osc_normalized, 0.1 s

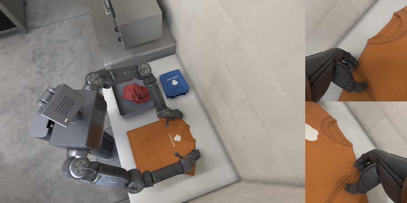R 639 -88 14, 1 0 -100, 72 69 0, 45, tips 12 10 105, 18 68 105, 3 69 105, -10 69 102, -23 71 92. L 541 161 13, 0 0 -100, -96 -29 0, 45, tips 13 -10 105, 18 -68 105, 3 -68 105, -10 -69 102, -23 -70 92. Base. Camera 448 -218 1208, -7 39 -92, 100 5 -5

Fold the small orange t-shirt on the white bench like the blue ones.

[0.000, 0.000, 0.000, 0.000, 0.000, 0.000, -0.12, 0.000, 0.000, 0.000, 0.000, 0.000, 0.000, 0.000, 0.000, 0.000, 0.000, 0.000, 0.000, 0.000, 0.000, 0.000, 0.000, 0.000, 0.000, 0.000, 0.000, 0.000, -0.12, 0.000, 0.000, 0.000, 0.000, 0.000, 0.000, 0.000, 0.000, 0.000, 0.000, 0.000, 0.000, 0.000, 0.000, 0.000, 0.000, 0.000, 0.000]
